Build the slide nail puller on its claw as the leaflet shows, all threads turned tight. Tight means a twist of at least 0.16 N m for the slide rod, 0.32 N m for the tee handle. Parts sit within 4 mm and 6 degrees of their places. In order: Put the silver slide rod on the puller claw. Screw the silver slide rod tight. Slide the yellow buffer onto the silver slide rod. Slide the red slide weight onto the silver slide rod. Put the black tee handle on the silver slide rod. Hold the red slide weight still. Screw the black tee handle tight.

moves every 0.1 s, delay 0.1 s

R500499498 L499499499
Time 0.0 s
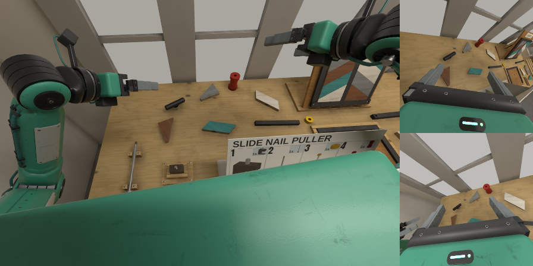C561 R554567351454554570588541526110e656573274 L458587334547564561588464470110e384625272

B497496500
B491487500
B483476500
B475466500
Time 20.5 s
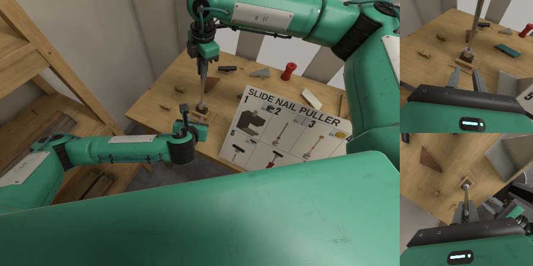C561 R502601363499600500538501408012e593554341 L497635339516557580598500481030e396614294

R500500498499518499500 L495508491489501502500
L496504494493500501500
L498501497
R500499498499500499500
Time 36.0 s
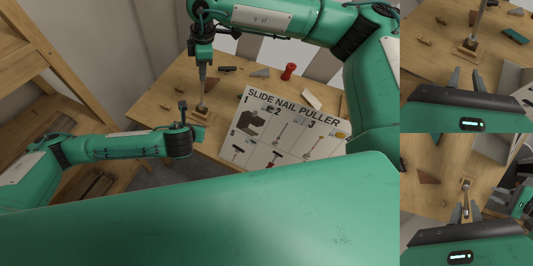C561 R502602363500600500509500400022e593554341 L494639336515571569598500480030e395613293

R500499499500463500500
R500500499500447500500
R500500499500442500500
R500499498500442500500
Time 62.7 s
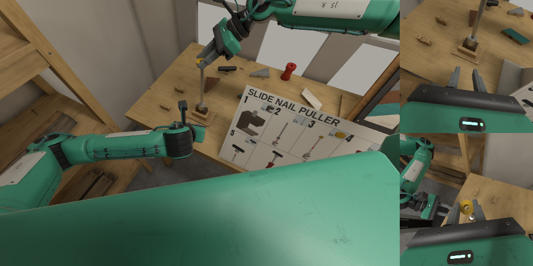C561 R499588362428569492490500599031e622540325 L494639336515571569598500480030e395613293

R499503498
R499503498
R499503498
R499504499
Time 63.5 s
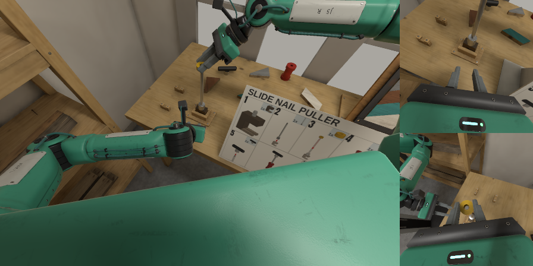C561 R499591362428569493490500599031e621542325 L494639336515571569598500480030e395613293

R499499499
hold
hold
hold
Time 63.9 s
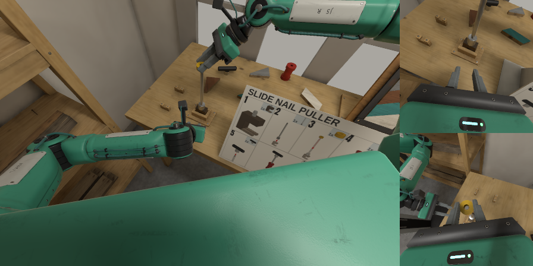C561 R499591362428569492490500599031e621542325 L494639336515571569598500480030e395613293

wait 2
R499498498
R500497498
hold
R500499498
R500502498
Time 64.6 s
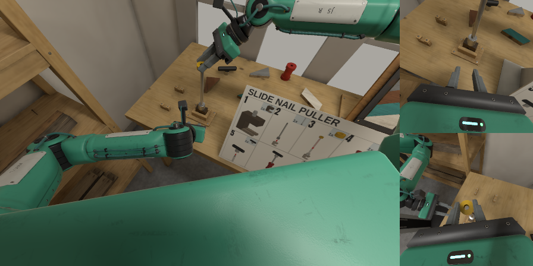C561 R499591362428569493490500599031e622541325 L494639336515571569598500480030e395613293

R500503498
hold
R499499499
hold
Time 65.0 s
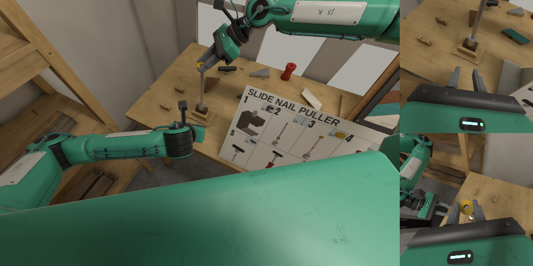C561 R500591362428569493490500599031e622542325 L494639336515571569598500480030e395613293

hold
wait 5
R499498498
R499497498
hold
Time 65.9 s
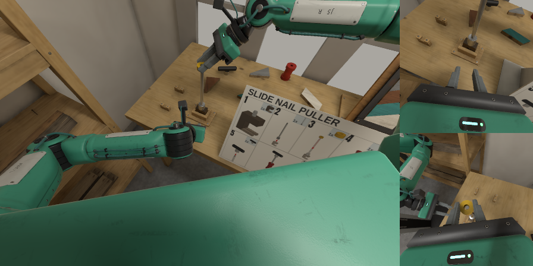C561 R500591362428569492490500599031e622542325 L494639336515571569598500480030e395613293

R499501498
R499503498
R499502499
R499499499
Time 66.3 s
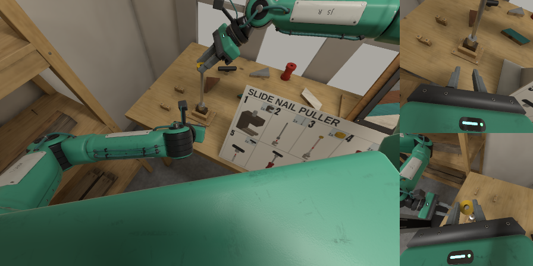C561 R499591362428569493490500599031e622542325 L494639336515571569598500480030e395613293

hold
hold
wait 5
R499498499
R499497499
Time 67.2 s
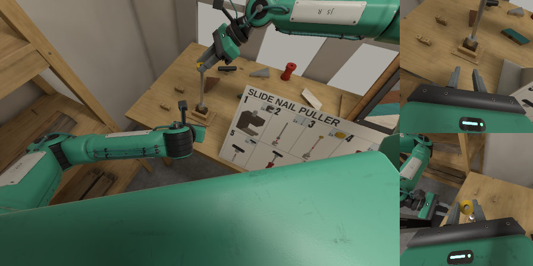C561 R499591362428569492490500599031e622542325 L494639336515571569598500480030e395613293

hold
R500500500
R500503500
R499503499
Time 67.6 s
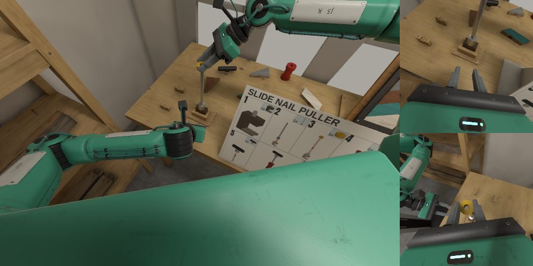C561 R500591362428569492490500599031e622542325 L494639336515571569598500480030e395613293

hold
R499499498
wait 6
R499498499
R499497499
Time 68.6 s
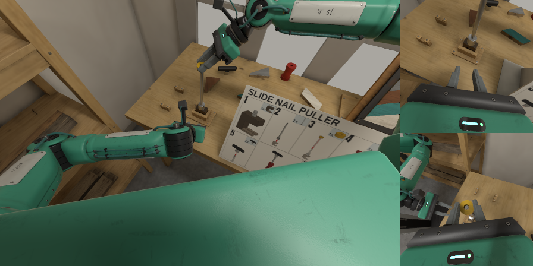C561 R499592362428569492490500599031e622542325 L494639336515571569598500480030e395613293

R499498498
hold
R499502498
hold
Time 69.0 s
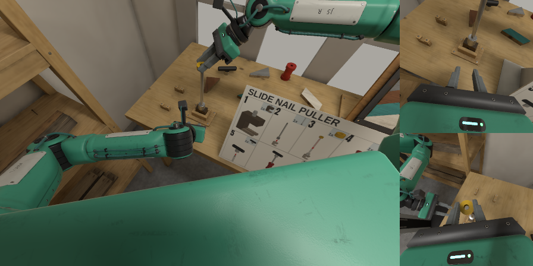C561 R499591362428569493490500599031e622542325 L494639336515571569598500480030e395613293

R499499499
R499499499
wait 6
R499498498
R499497499
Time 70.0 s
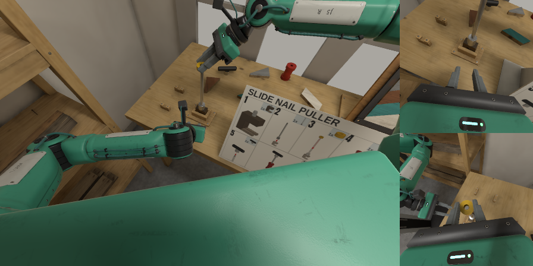C561 R499591362428569493490500599031e622542325 L494639336515571569598500480030e395613293

R500498499
R500500499
R500503499
hold
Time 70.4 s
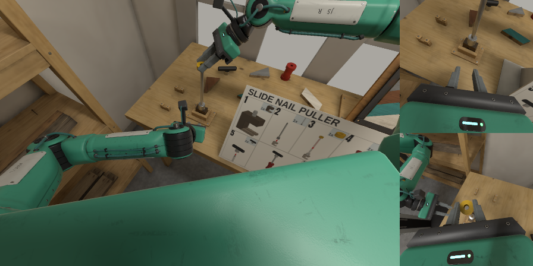C561 R499591362428569492490500599031e622542325 L494639336515571569598500480030e395613293

hold
hold
hold
R499510498
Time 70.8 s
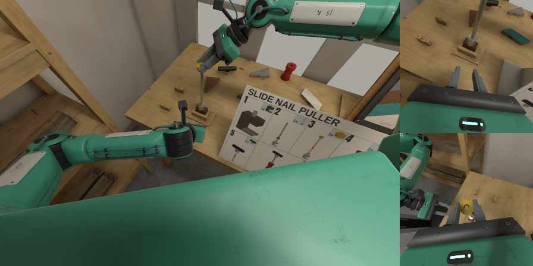C561 R500592362428569493490500599031e622542325 L494639336515571569598500480030e395613293

R499522498
R500532499
R500537499
R500540498
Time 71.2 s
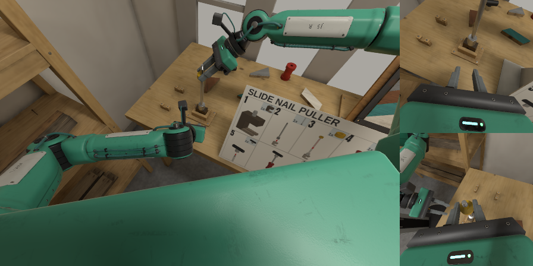C561 R500603362428569492490500599031e621547326 L494639336515571569598500480030e395613293

R499541498e493516506
R499541498e493516506
R500541498
R501540499
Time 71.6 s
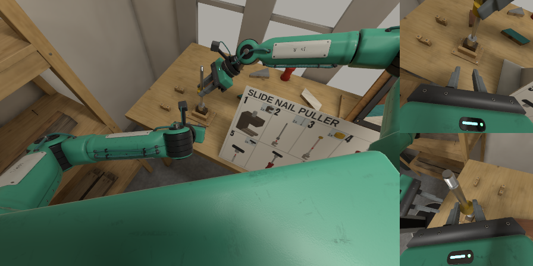C561 R499622362428569492490500599031e619554328 L494639336514571569598500480030e395613293

R500536499
R500529498500500499500
R500520498
R499510498
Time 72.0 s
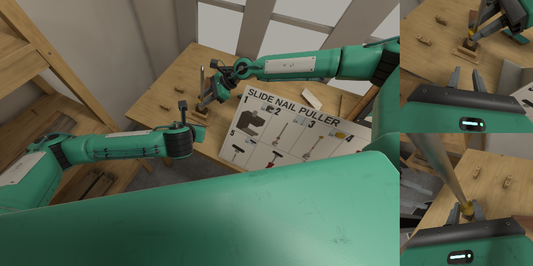C561 R500636362428569492490500599031e617563329 L494639336515571569598500480030e395613293

hold
hold
hold
R499499499500500500500
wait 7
R499499499500500500540
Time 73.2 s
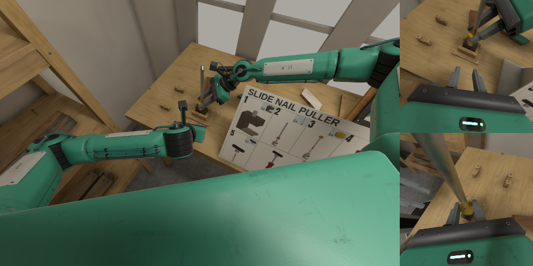C561 R500637363428569493490500599031e617564329 L494639336515571569598500480030e395613293

R499499499500500500540
R499499499500500500535
hold
R500498499
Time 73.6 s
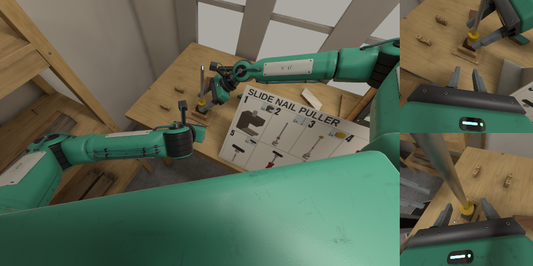C561 R500638362428569493490500599071e617565329 L494639336515571569598500480030e395613293

hold
hold
hold
R502499499
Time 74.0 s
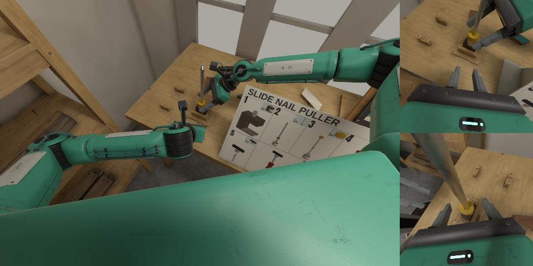C561 R500637363428569493490500599076e617565329 L494639336515571569598500480030e395613293

R512500499
R524500500
R536497503500504500500
R542493506500508500500
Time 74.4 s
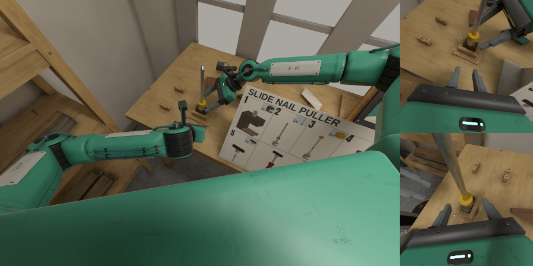C561 R507637363428569493491500600076e621565326 L494639336515571569598500480030e395613293

R541488510500513500500
R538485513500517499500e524484478
R537484516500519499500e521483479
R537485518500519500500e520486478
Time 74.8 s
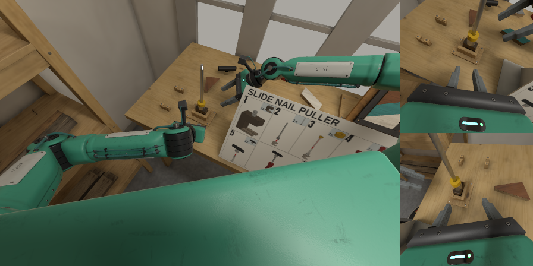C561 R525632369429570509513500599076e634561315 L494639336515571569598500480030e395613293

R538487518500519500500e518488479
R539489518500519499500e516490481
R538491519500519499500e513491481
R538491520501519500500e511493484
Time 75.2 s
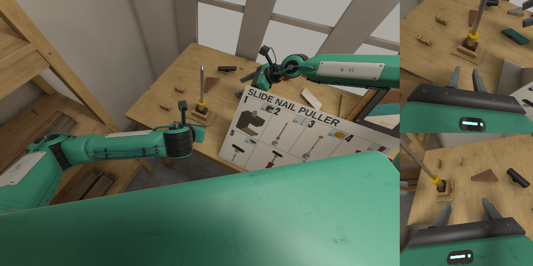C561 R542627377435570529541500591076e642555305 L494639336515571569598500480030e395613293

R539493521501518500500e509493485
R540494520500518500500
R539495520500519499500
R540496521500519499500
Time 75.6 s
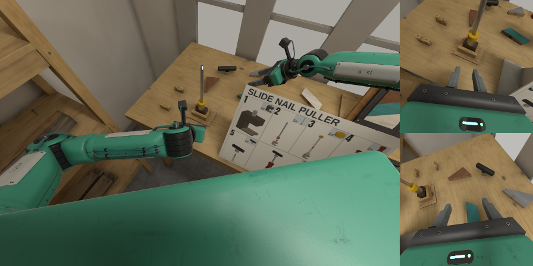C561 R560625387445569546565500576076e647552297 L494639336515571569598500480030e395613293

R539497521500519500500
R540499521500519500500
R540500521501519499500
R540501521501519499500
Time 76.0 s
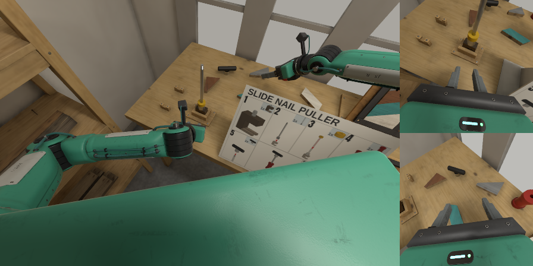C561 R578624397460570560584500555076e650552293 L494639336515571569598500480030e394613294

R540502521500520499500e499500502
R540503521500520500500e497500506
R539504521501519500500e496501508
R538508519500519499500e495504510
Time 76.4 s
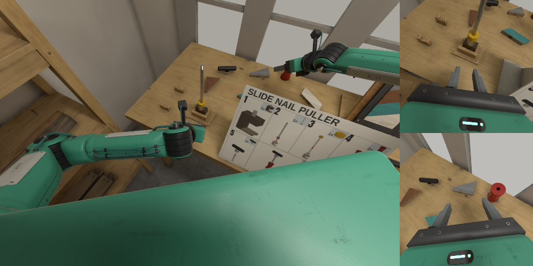C561 R596626407480570569596500528076e650553293 L494639336515571569598500480030e395613293

R536510518500518499500
R532512517500517500500
R524512512500514500500
R514511507501509499500
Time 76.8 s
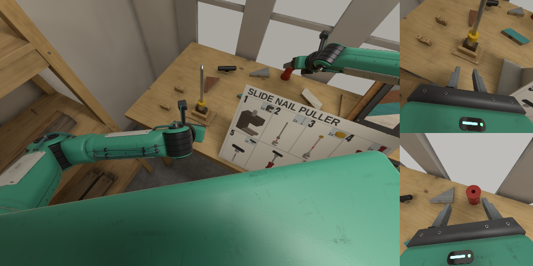C561 R611631415498570572600500502076e647555297 L494639336514571569598500480030e394613293

R506506502501505499500
hold
hold
hold
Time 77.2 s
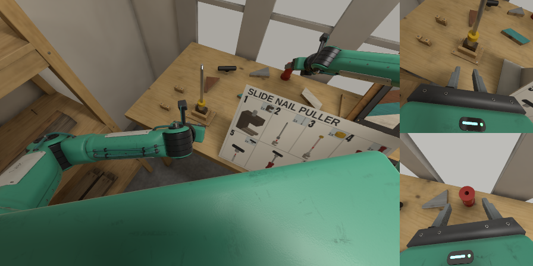C561 R614634417504569572600500495076e646557299 L494639336515571569598500480030e394613293

hold
R501502508
R503506516
R502513520
R501518521e481505526
